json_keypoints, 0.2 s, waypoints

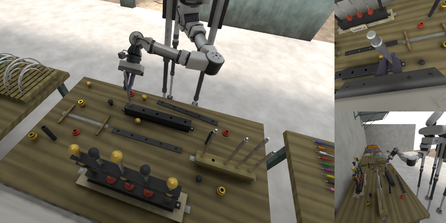R 746 -162 1003, 70 0 -71, 1 -100 0, 12. Base. Camera 1247 164 1556, -61 -15 -78, -30 95 5
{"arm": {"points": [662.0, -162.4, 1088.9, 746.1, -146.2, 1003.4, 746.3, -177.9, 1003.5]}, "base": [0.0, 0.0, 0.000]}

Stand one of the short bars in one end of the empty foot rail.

{"arm": {"points": [662.7, -161.8, 1090.9, 747.0, -151.5, 1005.5, 747.1, -171.5, 1005.5]}, "base": [0.0, 0.2, 0.000]}
